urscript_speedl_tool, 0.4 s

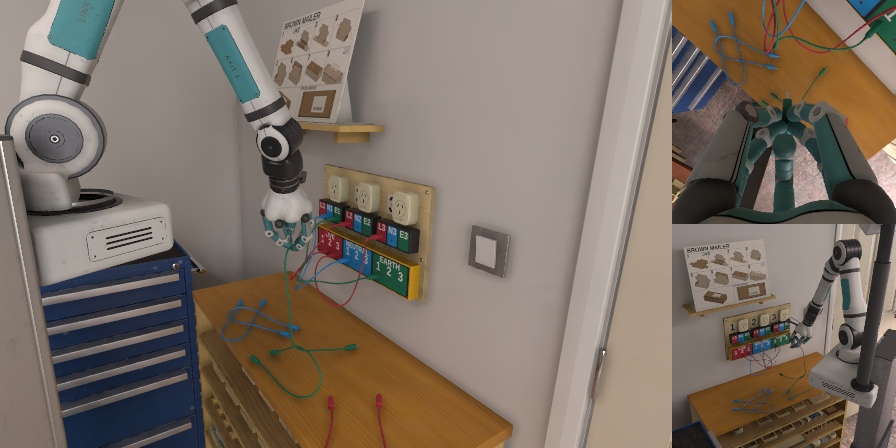R -94 286 880, 3 93 36, 37 32 -87, 17, tips 0 -18 147, 18 -6 146, 9 6 144, 12 -17 93, -3 -3 141. Camera 593, 0 26 97, 100 -2 0

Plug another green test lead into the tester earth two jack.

speedl(in_tool([0.015, -0.083, -0.168, -0.02, 0.06, -0.16]), a=5)
rq_move(231)
set_thumb([0.000, 0.000, 0.000])
set_index([0.000, 0.000, 0.000])
set_middle([0.000, 0.000, 0.000])
set_ring([0.000, 0.000, 0.000])
set_little([0.000, 0.000, 0.000])
